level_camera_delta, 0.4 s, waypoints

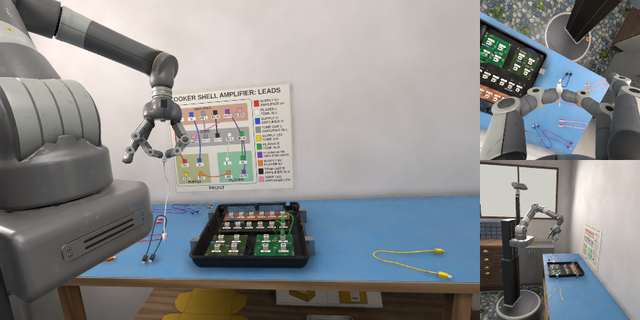R -236 123 769, -2 96 -28, -96 -10 -27, 4, tips 0 -16 158, 30 93 176, 0 12 160, -30 106 171. Base. Camera 437, -2 19 98, 100 8 0

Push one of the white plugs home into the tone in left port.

R500500500500500500496t500505497i500501500m500492496r500492504 B500500500
